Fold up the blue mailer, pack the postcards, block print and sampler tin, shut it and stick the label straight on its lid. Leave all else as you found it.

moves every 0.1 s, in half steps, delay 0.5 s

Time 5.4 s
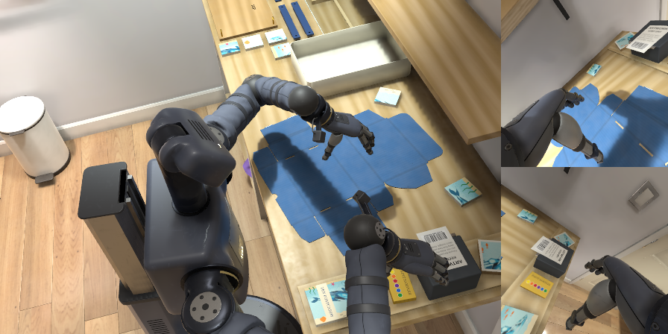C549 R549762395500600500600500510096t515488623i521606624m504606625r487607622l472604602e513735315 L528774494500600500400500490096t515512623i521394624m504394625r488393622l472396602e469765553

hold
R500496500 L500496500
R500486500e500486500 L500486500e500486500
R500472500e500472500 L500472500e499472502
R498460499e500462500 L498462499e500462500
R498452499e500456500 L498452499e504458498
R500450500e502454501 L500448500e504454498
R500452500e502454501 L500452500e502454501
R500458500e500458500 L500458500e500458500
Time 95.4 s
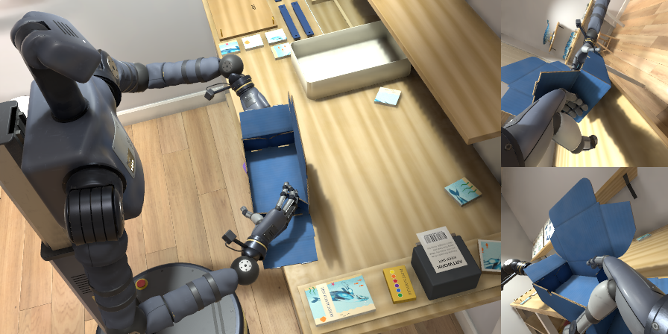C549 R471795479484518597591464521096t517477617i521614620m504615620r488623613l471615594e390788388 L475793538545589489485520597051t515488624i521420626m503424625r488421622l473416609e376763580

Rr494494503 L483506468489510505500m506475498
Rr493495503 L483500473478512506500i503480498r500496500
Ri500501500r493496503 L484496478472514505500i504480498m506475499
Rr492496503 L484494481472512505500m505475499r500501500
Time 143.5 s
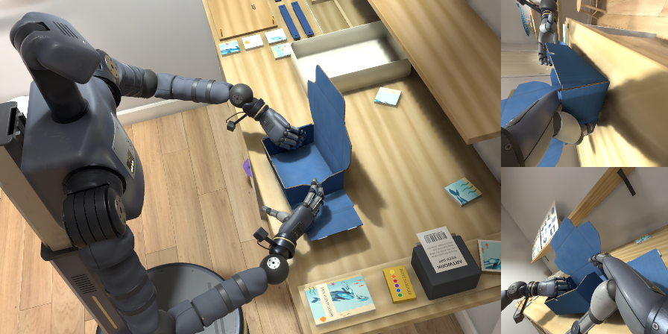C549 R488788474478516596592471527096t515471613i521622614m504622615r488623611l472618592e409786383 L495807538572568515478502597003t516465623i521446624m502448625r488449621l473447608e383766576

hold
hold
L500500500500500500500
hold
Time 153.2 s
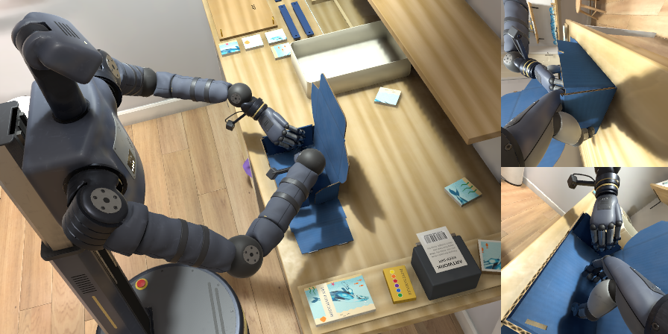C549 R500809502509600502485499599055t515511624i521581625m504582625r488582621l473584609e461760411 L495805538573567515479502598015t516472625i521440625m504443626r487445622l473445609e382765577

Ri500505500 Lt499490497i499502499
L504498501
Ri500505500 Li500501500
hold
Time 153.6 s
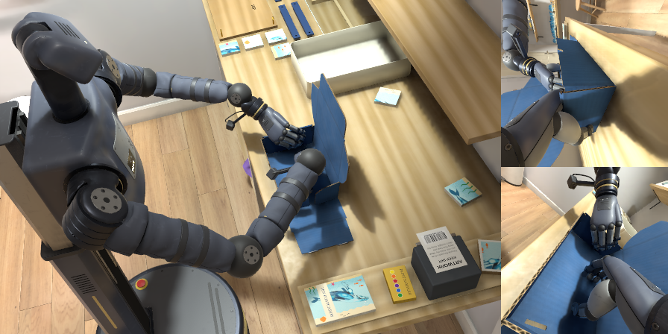C549 R500809502509600502485499599054t515512624i521581626m504582625r488582621l473584609e461760411 L495806539573567516477501597008t516468624i521444624m504445625r487445622l473445609e382765577

Ri501505500 L503500500
L503508500
Rt500502500i501506500 L503518500
L502526501
L502534501499500502500m500502499
R500518500 L502542501
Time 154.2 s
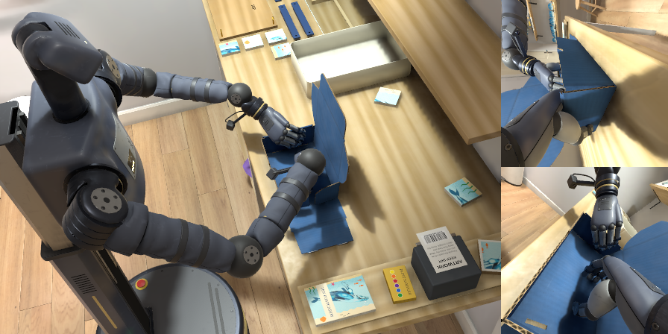C549 R500809502509600502485499599054t515512624i521581625m504582625r488582621l473584609e461760411 L495805539572567517476501597006t516467624i521445624m504446625r488446622l473445609e382765577

Ri501503500 L502546501t502489497r500501499
Rt501500500 L502548504m500502499
Rt502500500i501501500
Rt503499501i500500501 L502536504r500501500
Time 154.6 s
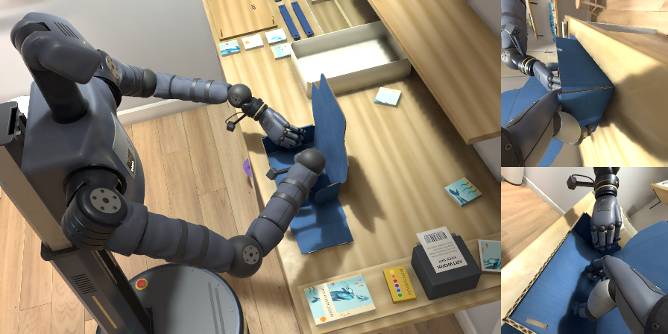C549 R500809502509600502485499599054t514513624i521583625m504582625r488582621l473584609e461760411 L495806539573566517476502597006t514467624i521446624m504446625r488446622l473445609e382766577

Ri500499501 L502524504
Rt503499501i500499501 L503512502r500501500
Rt504499500i500499500 L503502502
L502500501
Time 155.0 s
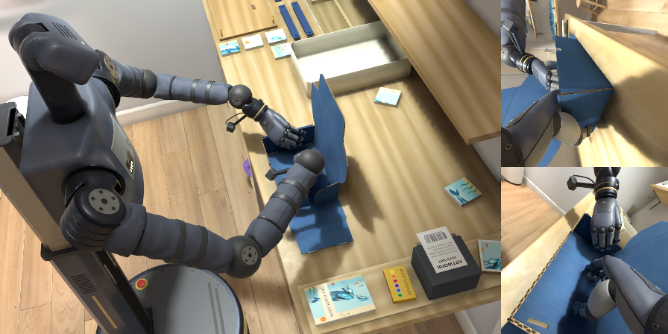C549 R500809502509600502485499599055t513514624i521585625m504582625r488582621l473584609e461760411 L495807539571568517475502597006t512467624i521446624m504446625r488446621l473445609e382766576

Lm500503499r500502499
hold
Ri499499500 L502504501
Lt501491498
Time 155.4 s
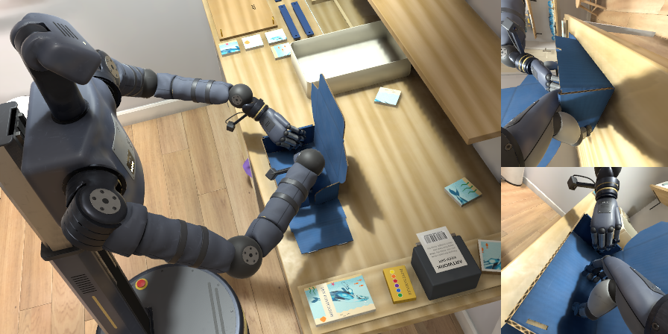C549 R500809502509600502485499599055t514512625i521583626m504582625r488582621l473584609e461760411 L495807539571569517475501597006t512467624i521446624m504446625r488445622l473445609e382766577

Rt504500501 L504510501t500492498i500499500
L504516501t500493498
L506522502r500501500
Rt504500500i499498500 L508530503t500493498
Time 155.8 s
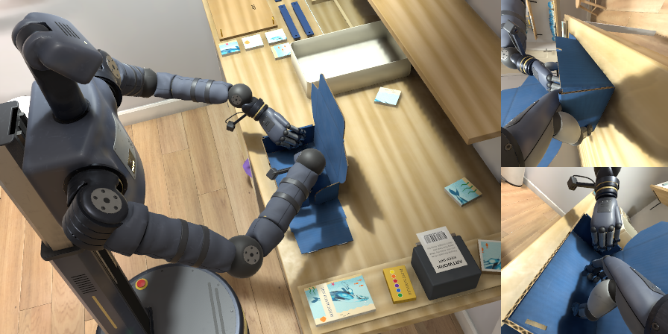C549 R500809502509600503484499599056t514512624i522583626m504582625r488582621l473584609e461760411 L495806539572567517475501597006t514467624i521445624m504446625r487445622l473445609e382766577

L508534503500504497500t503493498m500502499
Rt505500500 L508538503i500499500
Ri500497500 L506540505
hold
Ri501497500 L506538505
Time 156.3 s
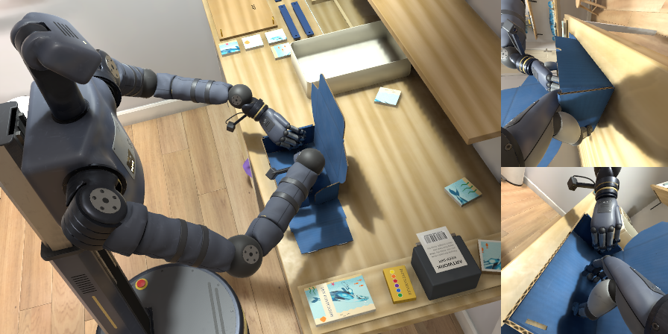C549 R500809502509600502484499599055t514512625i521583625m504582625r488582621l473584609e461759411 L495807539572567517475502597007t513467624i521445624m504446625r487446622l473445609e382766576

Ri501496500
Rt505499500
Lt503493499
Rt505499500i501496500
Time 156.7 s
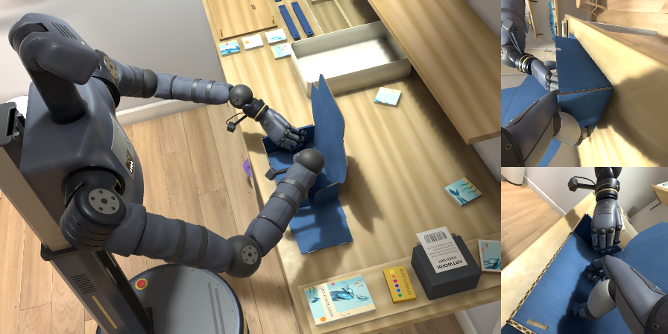C549 R500809502509600502485499599055t514512624i520583625m504582625r488582621l473584609e461760411 L496807539571568517475502597008t513468624i521444624m504447624r487446622l473445609e383766576

hold
Ri501496500
L506532505
L506524505
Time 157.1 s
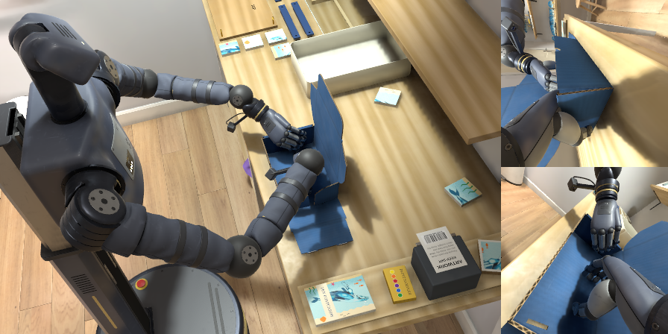C549 R500809502509600502485499599055t515512624i521583625m504582625r488582621l473584609e461760411 L496808539571568517475502597008t513468624i521444624m504447624r487446622l473445609e383766576

Rt503499501i500496500 L506516505
Ri500496500 L508508503
L508504503
Lr500501499
Rt501501500 Lt501493498
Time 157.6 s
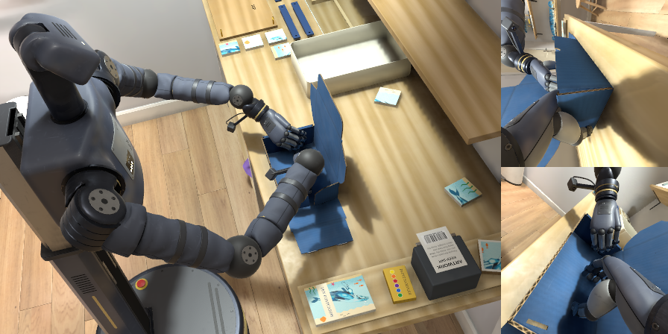C549 R500809502509600502485499599055t516512624i521582625m504582625r488582621l473584609e461760411 L496808539571568517475502597008t513468624i521444624m504447624r487446622l473445609e383766576

hold
Lt500493498
R496518495t500501500 L497508500
R483516493 L483508500
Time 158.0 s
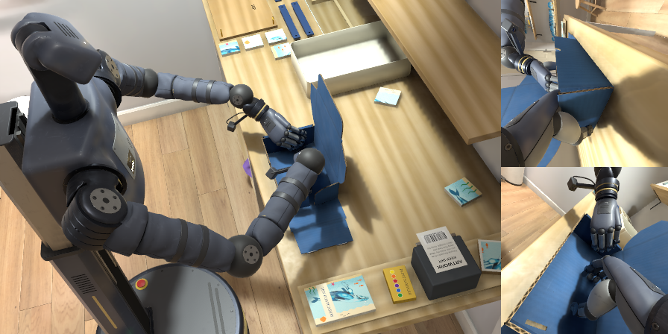C549 R500809502509600502485499599055t517511625i521581625m504582625r488582621l473584609e461760411 L496807539572568517476501597008t514468624i521444624m504446625r487446622l473445609e383766577

R468514489i500498500 L466508495
R455512487 L450506491498502499500
R446512486499498502500 L441506490e447492506
R443512486 L439506488500502497500r501500500e445492505
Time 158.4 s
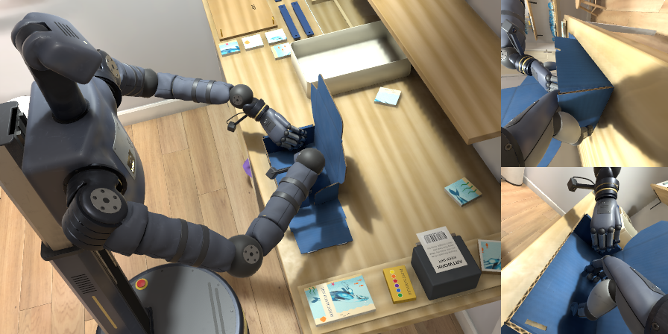C549 R500809502509600502485499599055t516511625i521581625m504582625r488582621l473584609e461760411 L496807539572567517476501597008t514468624i521444624m504446625r487446621l473445609e383766577

R443512486 L439506488
R443512486497498500500 L442506488500500497500
R446512486i500499500 L445506488
R452512488t502499500 L451506489r499500500
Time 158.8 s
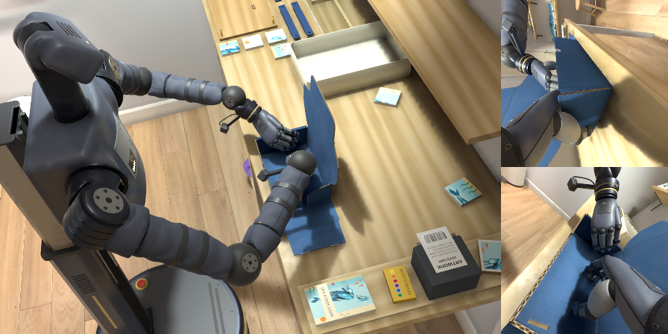C549 R493809501509600502485499599054t515513624i521581625m504582625r488582621l473584609e459762407 L489807538572568517476502597008t514468624i521444624m504446625r487446621l473445609e377764578

R465512490t502499500 L465506494
R483512493t502498500 L481506496
R495512496499500502500 Li500501500m501503499
Ri501500500
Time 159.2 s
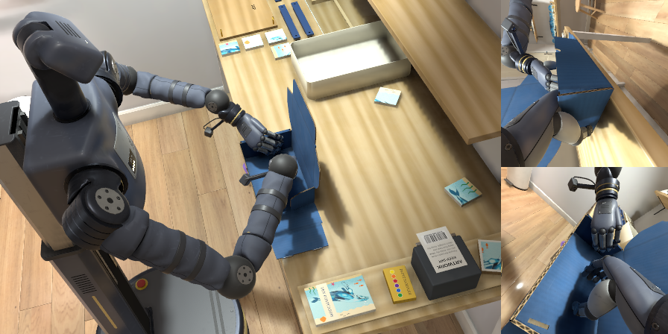C549 R481809499509600502483500599054t515513624i521581625m504582625r488582621l473584609e456765402 L477807536572567518474501597008t514468624i521444624m504446625r488445621l473445609e366763579

Lt501492498
Lt500496499m500501499
Rt503498501 L497504500t500499500i500499500m499500500
Ri501501500 L497502500t500501500i500498500m500498500r500498500l500498500
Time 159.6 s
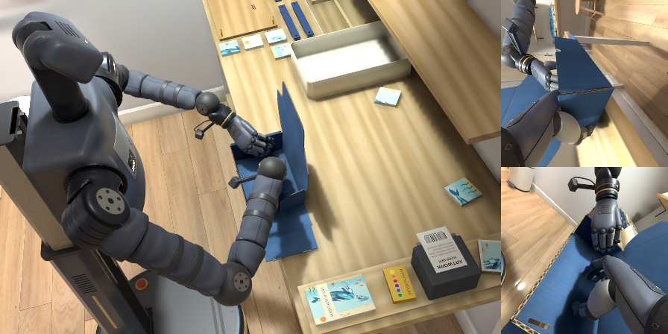C549 R475809498509600502483499599054t515512624i520581625m504582625r488582621l473584609e454767399 L471807535572567518474502597008t513468624i521444624m504446625r487445621l473445609e360761580

L498500499t500503500i500496500m500497500r500497500l500497500
L499496502500502500500t500504500i500495501m500496500r500496500l500496500
Ri500501501 L500488503498502506500t501506500i500492501m500490500r500490500l499490500
R501504496t503497500 L503478502497504510500t501513500i500484501m500486500r500486500l500485501
R506486499i500502501 L503468502496504516500t501516500i500480501m500483500r500482500l500482501
R509466501500502500500t501499500 L503458502495502521500m500483500l500486500
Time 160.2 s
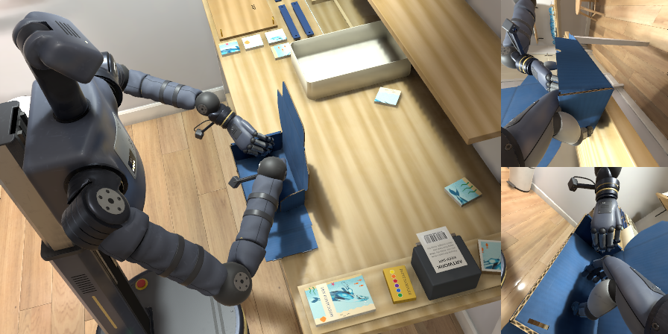C549 R475809498509600502483500599054t515513625i521581625m504582625r488582621l473584609e454767399 L471807535572567518475502597011t513470625i521443624m504445625r487444621l473444609e360760580

R508444503t498501499 L499448502493502527500t501506500r500489500l500489499
R504434501i500499499 L496442499492502531500
R503428500t498501500 L497442498492500531500
R500432493t499501500 L500450493493498530500
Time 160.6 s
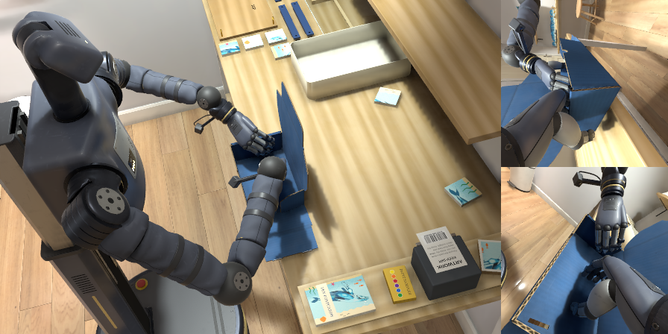C549 R475809498509600502483500599056t517510625i521582626m504582625r488582621l473584609e454767399 L471804536568572515476501597034t514480625i521429625m504432625r487432621l473430610e362758582

R497446480502502501500 L503462485496500526500
R496462468504502501500 L507476470494500525500
R494480454507502500500 L512486457493498527500
R494496437512504501500 L514494446493498530500
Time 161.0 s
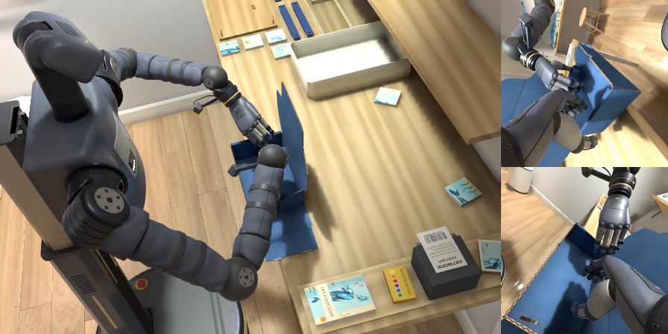C549 R477796498509600502484500599056t516511624i521582626m504582625r488582621l473584609e457763399 L470793536551585511477501597055t515489625i521419626m504418625r487418622l473416609e370753587

R492504415514506501500 L515498444495498528500
R490506401514508501500 L515506449494498525500
R487506395516508502500 L510524458496498519500
R481508396519510501500 L507546473498498513500
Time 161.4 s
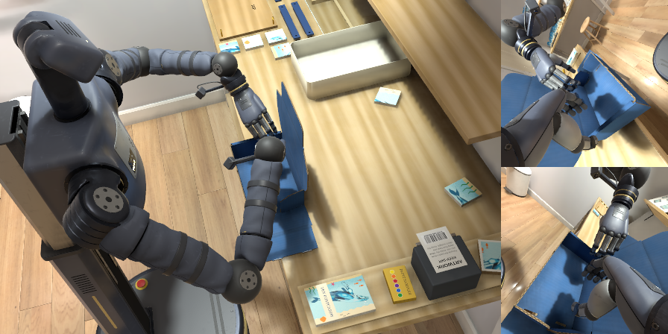C549 R476785493509600504485497599055t515512624i521582625m504582625r488582621l473584609e460760396 L470786531533594507476501597055t515489625i521418626m504418625r487418621l473416609e381753587

R472512399520514502500 L504564488
R458518411523518502500 L500574497499500502500
R447524430525522503500 L497574500
R442526444525524503500 L499560502
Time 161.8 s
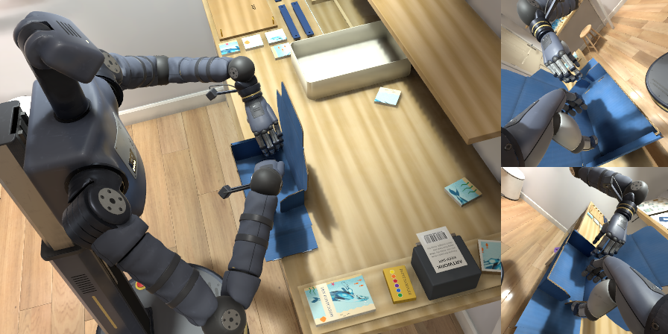C549 R475786474509599514490487599055t515512624i521582625m504582625r488582621l473584609e451761375 L473786519513599503475501597055t515489625i521418626m504418625r487418621l473416609e396758580

R440526450525526503500 L499544502
R448524460523522502500e447432450 L500528500
R464522474519516501500e475450470 L500518500
R478520486514512501500e475484487 L502514501
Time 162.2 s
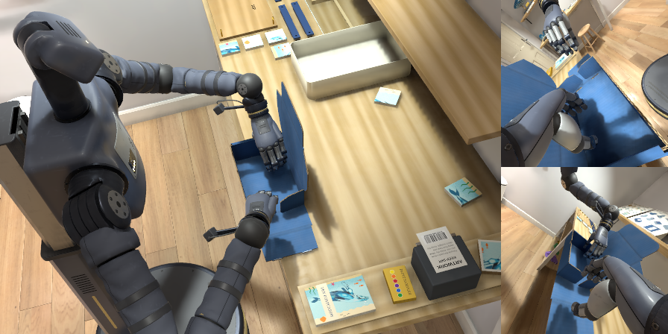C549 R467789454511595530502470595055t515512624i521582625m504582625r488582621l473584609e431755349 L473801517508600502474500597055t515489625i521418626m504418625r487418621l473416609e397763576

R481520492513512499500e444522499 L500518503i500499500
R483522490514512498500e400554512 L500522503t500499500
R484532488518516496500e353582537
R483540490523518492500e328590568 Li500498500
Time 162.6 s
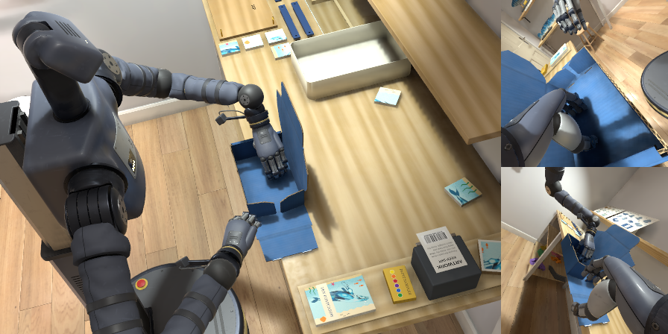C549 R455793445515589544518454587055t515512624i521582625m504582625r488582621l473584609e415741334 L473809517508600502474501597055t515489625i521419626m504418625r487418621l473416609e395765574

R484542491526520491500 Lt500498500
R485540494526520491500
R490534497519516494500 Lt500498500
R494524501512510497500 Lt500498500i500498501
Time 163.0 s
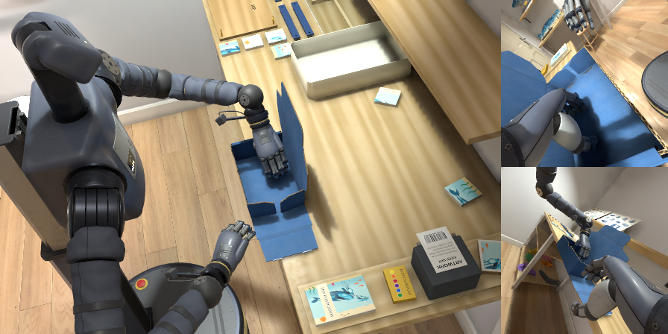C549 R451798443521583552526444579055t515512624i521582625m504582625r488582621l473584609e402744334 L473809517509600502474501597056t515489624i521419625m504418625r487418621l473416609e395765573

R500512500507506497500 Lt500498500i500498501
R502504501501502498500
Lt500497500
hold
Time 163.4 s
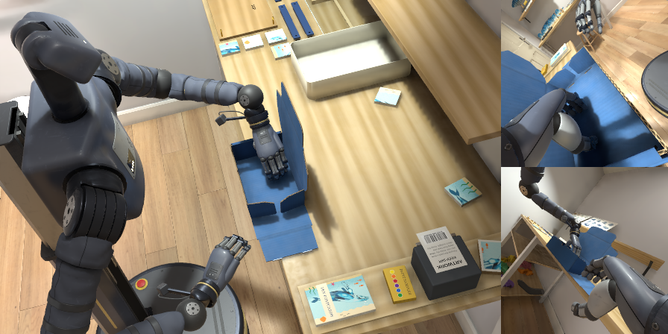C549 R447806441534570563533429562055t515512624i521582625m504582625r488582621l473584609e366762353 L473809517509600502474500597056t515489624i521419625m504418625r487418621l473416609e395765573

hold
Li500497500
R506500502 Lt500496500
hold
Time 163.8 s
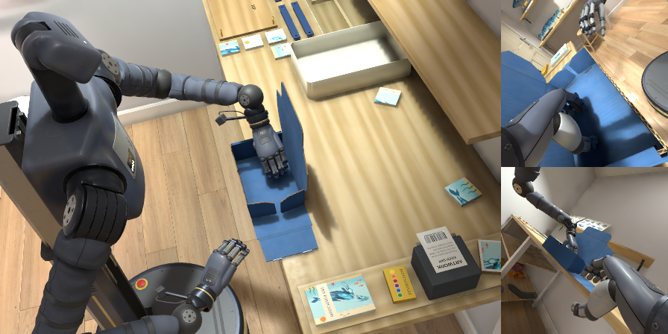C549 R447808441538567564533425558055t515512624i521582625m504582625r488582621l473584609e359765361 L473809517509600501474501597056t515489624i521419625m504418625r487418621l473416609e395765573

Li500497501
Lt499496501
hold
hold
Rt500499500i500502500
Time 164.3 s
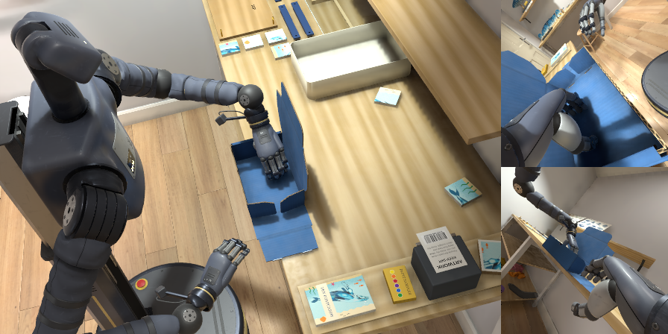C549 R447808441537567564533426558055t515512624i521582625m504582625r488582621l473584609e359765361 L473809517509600502474501597055t515489624i521418625m504418625r487418621l473416609e395765573

Rt500493501i500508502m500505501r500502501l500501500
Rt500485501i500515501m500513501r499509501l500505499 Li500496500
Rt500480499i500519499m500519500r500514501l500511497
Rt500484498i500512498m500518499r500516500l500513496 Lt499496499
Ri500508498m500512499r500516499l500514495
Rt500496499r500510499l500508497
Rl500505498
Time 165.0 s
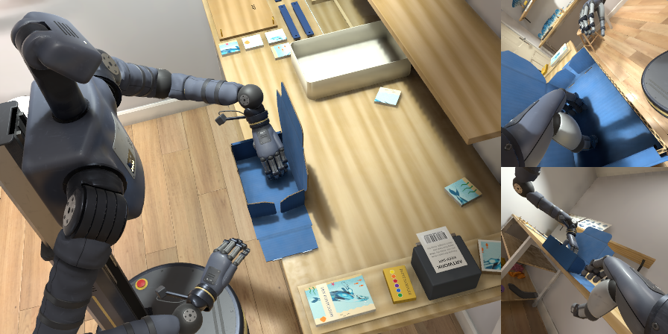C549 R447808441537567564533426558064t515507625i521588627m504585626r488584622l472585609e360765361 L473809517509600502474501597055t515488625i521419626m504418625r487418621l473416609e395765573

Rt500501500i500497501m500499500r500500499
R504508501503502500500t500509501i500488501m500491500r500491500l500494503
R507518500508506496500t500513501m500488500r500488500l500493504
R513532499513510489500t500515501i500489500m500488500r500488500l500494503
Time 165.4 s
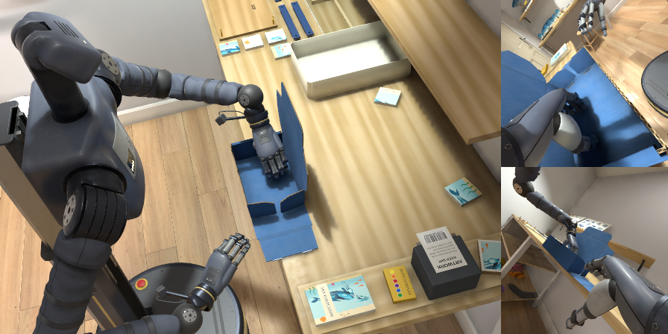C549 R447808441537567564533426558096t515489623i521605625m504606625r488604622l472601604e360765361 L473809517509600502474501597055t515488624i521418625m504418625r487418621l473416609e395765573

R516546499518516486500t500513500i500489500m500488500r500488500l500492503
R516556499522518484500t500511500i500489500m500488500r500488500l500489503 Li500497501
R517558497523518482500t500506500i500496500m500495500r500495500l500494501
R517556497523518482500t500503500i500497500m500495500r500496500l500498500 Lt500497501
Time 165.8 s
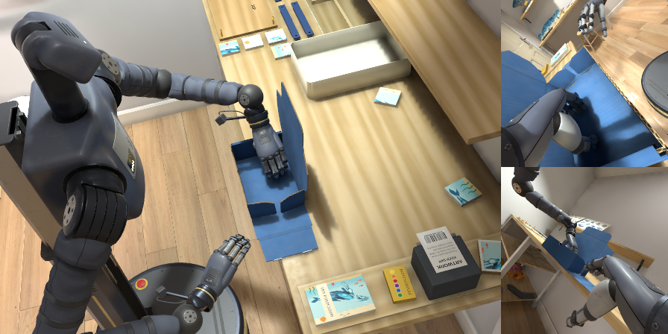C549 R447809441539565565533424556090t515494624i521597626m504601625r488601622l472600605e359766362 L473809517509600501474501597055t515488624i521418625m504418625r487418621l473416609e395765573

R516552499522518484500t500505500i500497500m500499500l499500499 Lt500497501
R523542502517514487500t501516498i499491499m500496499l499501498
R535530506510510493500t500506500i500497500m500498500
R547516509507506497500t500495500i500503500m500499500l500502499e544520514
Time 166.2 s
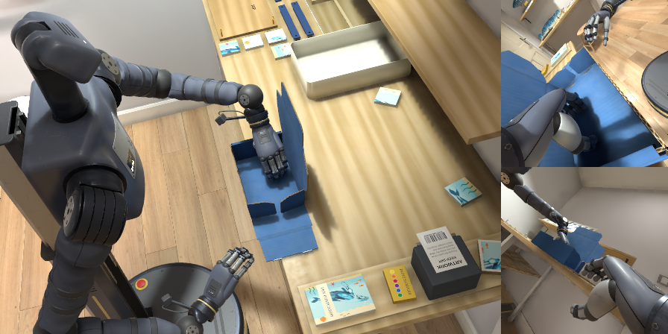C549 R451818441553550568529414541059t515510624i521583626m504585625r488585622l473585610e355774380 L473809517509600501474501597055t515488624i521418625m504418625r487418621l473416609e395765573

R555506512i500505500l500502499e541516505 Li500496500
R551498512e533512502
R539488508 Lt500498500
R529474504497496500500
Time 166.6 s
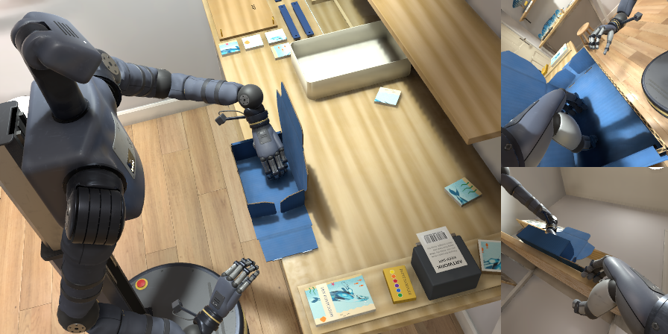C549 R455827441566533567522405524044t516520624i521577625m504582625r488583622l473582611e362782396 L473809517509600501474501597054t515488625i521419626m504418625r487418621l473416609e395765573

R525458503497490500500
R518440506496482505500
R513424507494474505500e500488431
R510418517493468507500e515484417 Lt500499499
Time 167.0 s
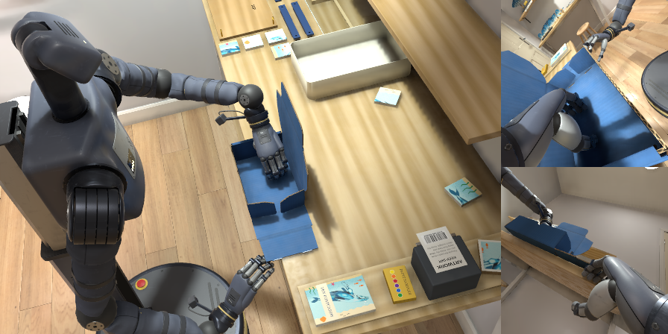C549 R465827443568531567522405521054t515512624i521582625m504582625r488583622l473584609e371786398 L473809517509600502474501597054t515488625i521418626m504418625r487418621l473416609e395765573

R509418529490466507500e531484419 Li500496500
R510422541487466508500e548484426
R509432553485468507500e563486432 Lt500498500
R510444561485470507500
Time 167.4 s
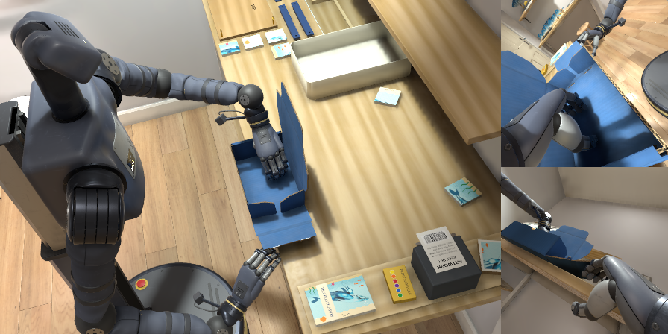C549 R469816444560534572521406526055t515512624i521582625m504581625r488583622l473585609e372785393 L473809517509600502474501597054t515488625i521418625m504418625r487418621l473416609e395765573

R512458565483470507500
R512470555484474506500 Lt500498501i500495501
R510480541489482505500i501503500
R507490525493490503500i501503501
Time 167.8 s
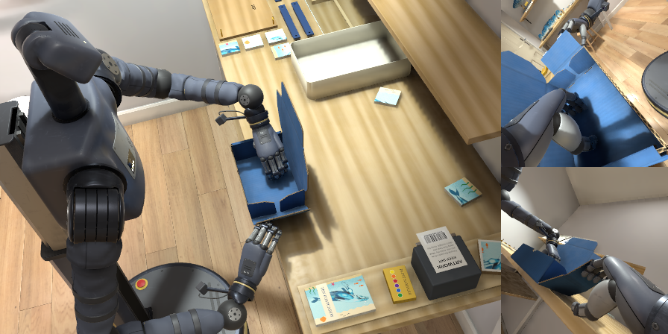C549 R470799451538543582518410540054t515512624i521581625m504582625r488583622l473585609e378782376 L473809517509600501474501597055t515488624i521418625m504418625r487418621l473416609e395765573

hold
R503500502
hold
Ri500501500 Lt500499500
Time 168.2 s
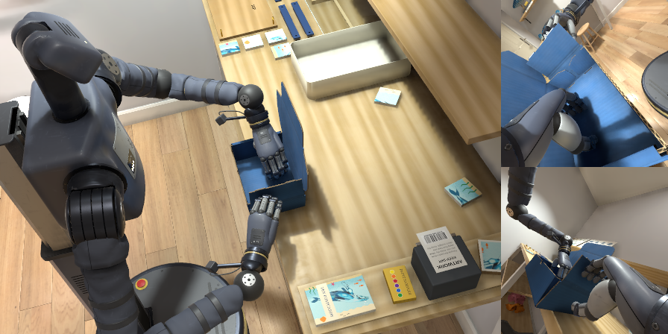C549 R471791464520554582512416553054t515512624i521580625m504582625r488583622l473585609e397779366 L473809517509600501474501597055t515488624i521419625m504418625r487418621l473416609e395766573

R506500509498498499500
R510496520495492496500
R517494534487486493500i499501499
R523494544481482489500
R525496545476482485500e590478501 Li500494500
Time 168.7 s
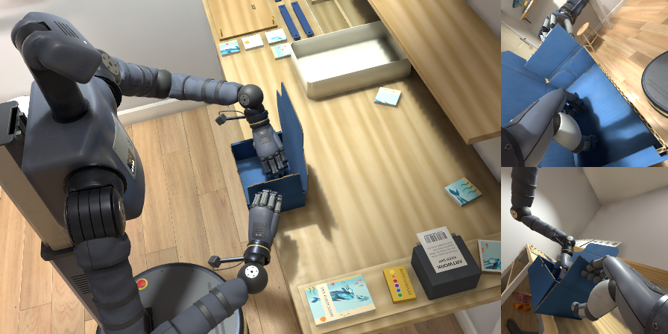C549 R471790466517556581511417555055t515512624i521582626m504582625r488583622l473585609e402778365 L473809517509600501474501597054t515488625i521419626m504418625r487418621l473416609e395765573

R522500538472484485500
R519502531468488482500
R516504529468490482500
R516508529468492482500i500502501
